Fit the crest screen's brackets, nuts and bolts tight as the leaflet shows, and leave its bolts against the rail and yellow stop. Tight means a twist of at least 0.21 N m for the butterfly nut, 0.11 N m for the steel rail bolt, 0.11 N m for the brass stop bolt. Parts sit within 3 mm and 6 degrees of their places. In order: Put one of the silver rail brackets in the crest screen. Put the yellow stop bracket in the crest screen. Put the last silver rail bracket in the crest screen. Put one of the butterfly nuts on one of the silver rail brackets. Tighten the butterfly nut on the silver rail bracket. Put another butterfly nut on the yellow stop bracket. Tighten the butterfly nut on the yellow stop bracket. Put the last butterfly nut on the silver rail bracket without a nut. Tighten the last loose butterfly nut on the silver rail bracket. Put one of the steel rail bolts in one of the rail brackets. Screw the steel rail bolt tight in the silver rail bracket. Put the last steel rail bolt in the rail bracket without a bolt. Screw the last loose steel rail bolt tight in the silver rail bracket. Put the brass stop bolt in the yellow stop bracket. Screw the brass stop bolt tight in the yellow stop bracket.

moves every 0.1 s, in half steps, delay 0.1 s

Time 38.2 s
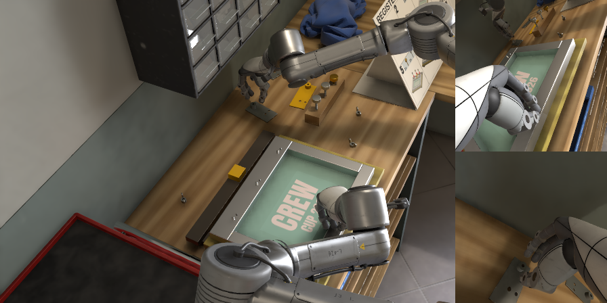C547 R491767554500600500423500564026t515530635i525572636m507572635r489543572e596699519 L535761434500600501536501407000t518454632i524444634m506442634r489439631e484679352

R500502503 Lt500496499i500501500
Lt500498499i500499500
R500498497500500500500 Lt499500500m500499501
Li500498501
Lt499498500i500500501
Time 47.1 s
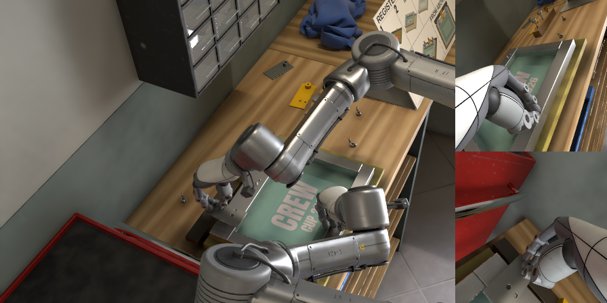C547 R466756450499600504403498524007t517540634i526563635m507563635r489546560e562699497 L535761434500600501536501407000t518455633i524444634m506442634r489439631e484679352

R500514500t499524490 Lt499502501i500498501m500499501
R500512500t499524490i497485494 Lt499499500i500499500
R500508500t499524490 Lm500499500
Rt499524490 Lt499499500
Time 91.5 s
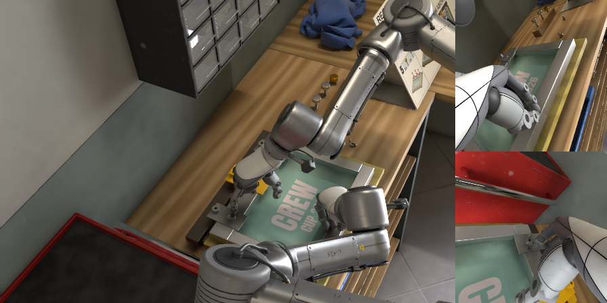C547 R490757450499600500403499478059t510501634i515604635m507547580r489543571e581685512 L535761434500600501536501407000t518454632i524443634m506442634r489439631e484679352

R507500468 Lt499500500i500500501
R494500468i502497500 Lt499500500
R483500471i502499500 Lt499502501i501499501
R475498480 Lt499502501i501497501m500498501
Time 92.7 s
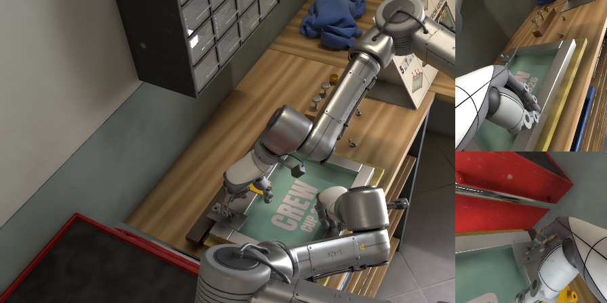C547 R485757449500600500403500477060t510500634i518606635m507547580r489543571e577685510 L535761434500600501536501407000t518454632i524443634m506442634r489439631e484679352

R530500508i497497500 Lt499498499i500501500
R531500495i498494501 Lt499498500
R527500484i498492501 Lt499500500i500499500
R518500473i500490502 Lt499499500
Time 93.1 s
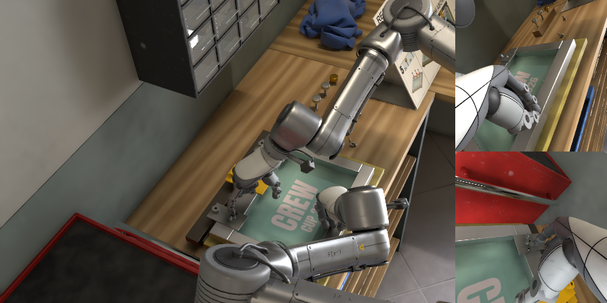C547 R490757450499600500403499477061t510500634i514608634m507547580r489543571e581686512 L535761434500600501536501407000t518454632i524444634m506441634r489439631e484679352

R507502468i502490502 Lt499499500
R497502468i503492502
R486500471i504495501 Lt500497499i500501500
R476500479 Lt500497499m500501500
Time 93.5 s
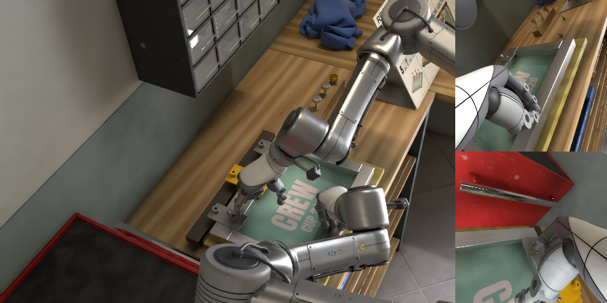C547 R491757445499600500402500478055t510500634i514596636m507547580r489543571e578687510 L535761434500600501536501407000t518454632i524443634m506441634r489439631e484679352

R471500490i502503500 Lt500497499
R472500504i502506499e484492491 Lt500497499
R474500517i501508499
R483500525i500510499
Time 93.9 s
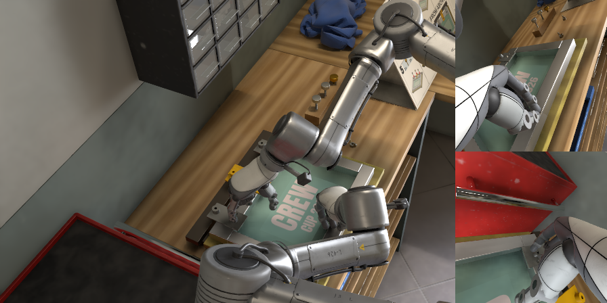C547 R486757443500600500403500477053t510500634i517593636m507547580r489543571e575687508 L535761434500600501536501407000t518454632i524443634m506442634r489439631e484679352

R493500529i498509499
R505498531i498509499
R516500527 Lt500498499m500499500
R525500520i497501499
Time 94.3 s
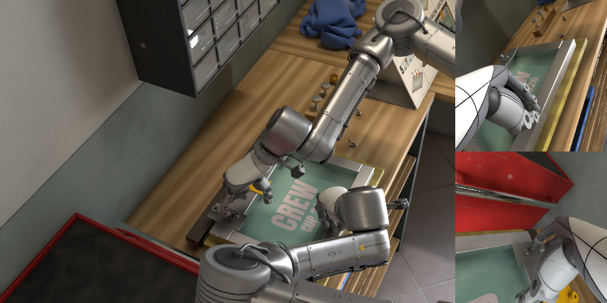C547 R484757449500600500403500477060t510500634i518606635m507547580r489543571e577685510 L535761434500600501536501407000t518454632i524443634m506442634r489439631e484679352

R530500508i497497500
R531500495i497495500 Lt500494498i500502499m500501500
R527500484i498492501 Lt500489497i499504499m500502500
R520500475i500490502 Lt501488496i499505498
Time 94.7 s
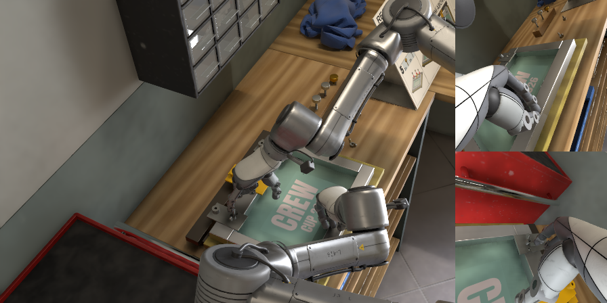C547 R490757450499600500403499477061t510500634i514609633m507547580r489543571e581686512 L535761434500600501536501407000t518454632i524444633m506442634r489439631e484679352

R510500468i501490502 Lt501488496m500502499
R495500466i503491502 Lt500491497i499504499m501500500
R484502470i504494501 Lt500495498i500502499m500499500
R475500480e472498483 Lt499498499i500501500m500498501
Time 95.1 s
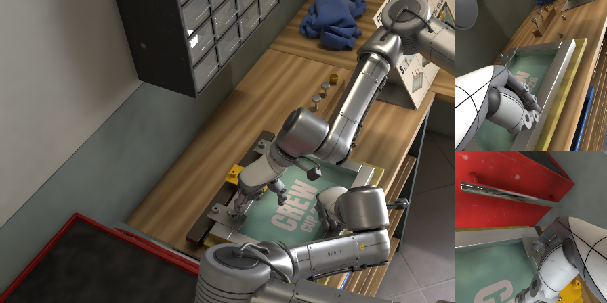C547 R491757445499600501402500478056t510500634i513598635m507547580r489543571e579687511 L535761434500600501536501407000t518453632i524443634m506444633r489439631e484679352

R471500490i502503500e473494482 Lt499500500i500500501m500498501
R472498504i501506500 Li500500501
R475500516i501509500 Lt500496499i500502500m500499500
R483500525i500510499 Lt500496499i500501500
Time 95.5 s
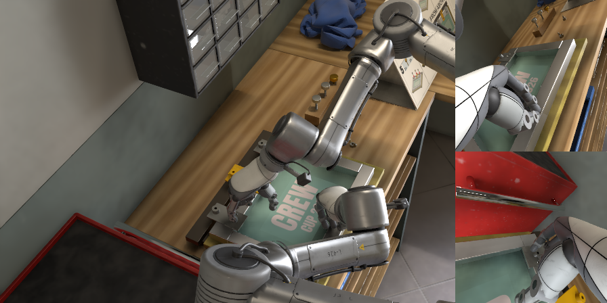C547 R486757443500600500403500477053t510500634i517593636m507547580r489543571e574686508 L535761434500600501536501407000t518454632i524444634m506443634r489439631e484679352

R493498532i499509499 Lt500498500i500499500
R506498532i498508499 Lt499499500m500499501
R517500526i498504499 Lt499500500
R525500517i497500499 Lt499500500
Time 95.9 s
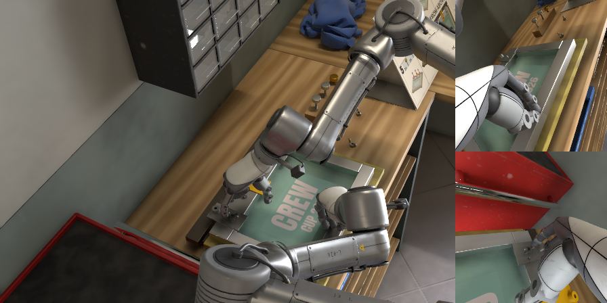C547 R484757448500600500403500477059t510500634i519604635m507547580r489543571e576686509 L535761434500600501536501407000t518453632i524443634m506442634r489439631e484679352

R530500508 Lt499499500
R530502497i497495501 Lt500497499i500501500m500500501
R527500484i498492501 Lt500495499i500502500m500501500
R520500475i500490502 Lt500495499
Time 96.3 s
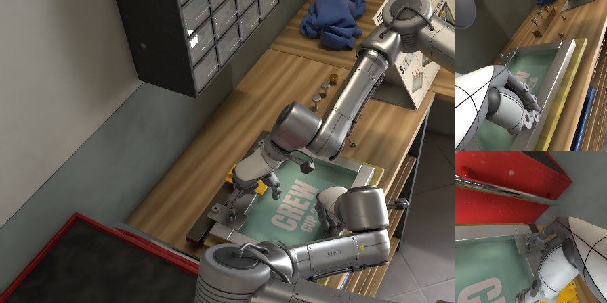C547 R490757450499600500403499477062t510500634i514610633m507547580r489543571e581686512 L535761434500600501536501407000t518454632i524443634m506442634r489439631e484679352

R508502470i502488502 Lt500496499
R497502468i503490502e478502488 Lt499498499i500501500m500499500
R486502471i504494502e472500483 Lt499500500i500499500
R479502476i505495502e471498482 Lt499502501i500498501m500498501
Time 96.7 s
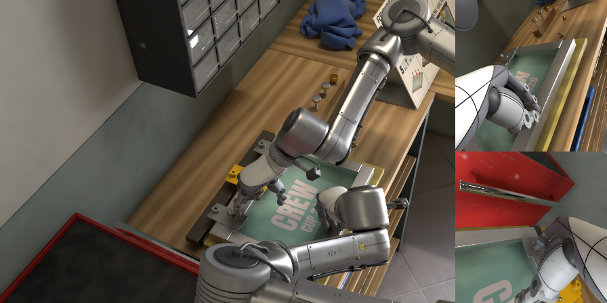C547 R491757446499600501402499478057t510500634i512601635m507547580r489543571e579687511 L535761434500600501536501407000t518454632i524444634m506443634r489439631e484679352

R471500487 Lt499501501
R472498504i502504500 Lt500498499i500501500m500500501
R475500516i501507499 Lt499498499
R483500525i500510499 Lt499500500i500499500m500499500
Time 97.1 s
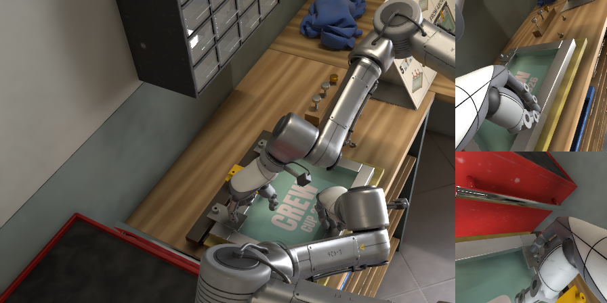C547 R485757444500600500403500477053t510500634i518592637m507547580r489543571e574686508 L535761434500600501536501407000t518454632i524444634m506442634r489439631e484679352

R495500530i499510498 Lt499499500i500499500
R506500532i498510498 Lt500497499i500501500m500499500
R516500527i498506499 Lt500494498i499503499m500501500
R525500520i497502500 Lt500490497i499505499m500502500
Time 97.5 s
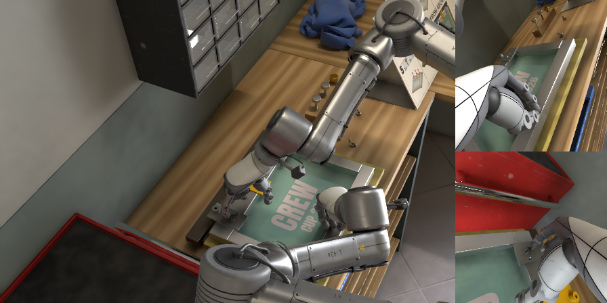C547 R484758448500600500403500477058t510500634i519603635m507547580r489543571e576686509 L535761434500600501536501407000t518453632i524443634m506442634r489439631e484679352

R530500508 Lt500490496
R530500497i496495501 Lt500490497
R525502484i497491501 Lt500494498i499503499
R519502482i498489502 Lt500497499i500501500m500499500
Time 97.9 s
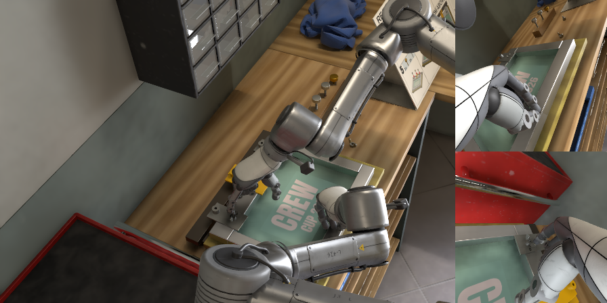C547 R490758450499600500403499477062t510500634i515611634m507547580r489543571e581686512 L535761434500600501536501407000t518453632i524444634m506443634r489439631e484679352

Ri501487502 Lt499500500i500500501m500498501
R505498497i503485503 Lt499501501i500499501
R503492503i504484503 Lt499502501i500498501m500498501
R501482501i505486502 Lt499503501
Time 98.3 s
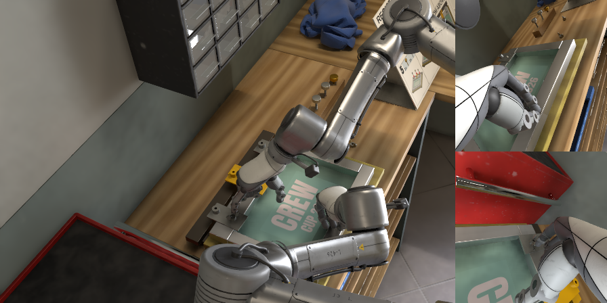C547 R491758449499600501402500478060t510500634i512606634m507547580r489543571e581687512 L535761434500600501536501407000t518454632i524444634m506443634r489439631e484679352

R501470499 Li500497501m500498501
R500472500i502501500 Lt499504501
Ri500507500
R500496500i499508500 Lt499501501i500498501
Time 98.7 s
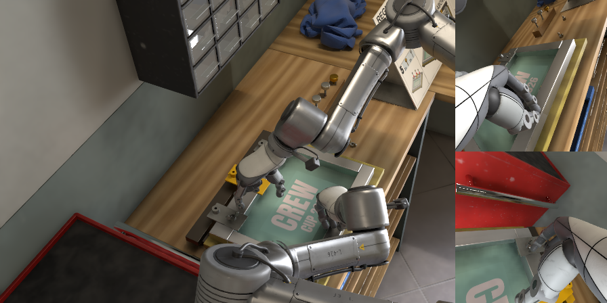C547 R491753449499600500403500478053t510500634i517593636m507547580r489543571e582683512 L535761434500600501536501407000t518454632i524444634m506442634r489439631e484679352

Lt499499500i500499500m500499500
Lt500497499i500501500
R499500499500498500500t501503500i500497500 Lt500498499i500501500
R493500499500494500500t501507500i500494499 Lt500497499
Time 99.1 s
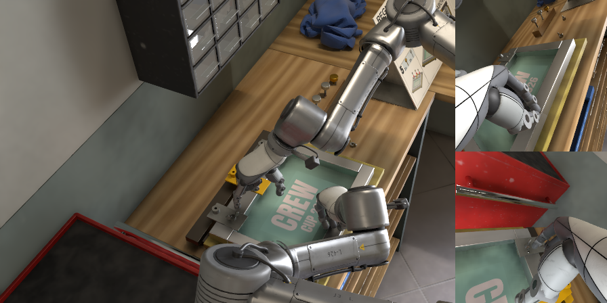C547 R491752449500600500403500477057t510500634i516601636m507547580r489543571e582683512 L535761434500600501536501407000t518454632i524443634m506442634r489439631e484679352

R486500498500488500500t502509497i500491496e488486492 Lt500495498i500502499m500501500
R478500494500482500500t502510494i500490493 Lt500493498i500502499
R471498493500480500500t503510490i500490490 Lt500493498
R470500495500478500500t502510491i500490492 Lt500491497i499504499m500501500
